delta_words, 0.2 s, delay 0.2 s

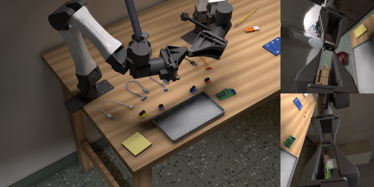R 94 1044 1231, 95 8 29, 12 -99 -11, 25. L 118 1048 1230, -50 10 -86, -19 96 22, 25. Camera 1292, -4 71 70, 100 5 0

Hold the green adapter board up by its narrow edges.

R close 5 L tipaway 0 open 10
